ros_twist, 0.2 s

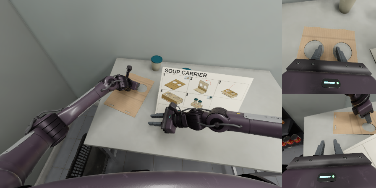R 398 -71 929, 29 76 -57, 93 -36 0, 30. L 691 15 865, 60 -32 -74, -47 -88 0, 47. Base. Camera 130 -5 1509, 59 -2 -80, -4 -100 0

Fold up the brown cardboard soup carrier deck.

right_twist: {linear: {x: 0.000, y: 0.000, z: 0.000}, angular: {x: 0.00, y: 0.00, z: 0.00}}
right_gripper: {position: 0.030}
left_twist: {linear: {x: 0.000, y: -0.001, z: -0.035}, angular: {x: 0.00, y: 0.00, z: 0.00}}
left_gripper: {position: 0.047}
cmd_vel: {linear: {x: 0.000, y: 0.000}, angular: {z: 0.00}}
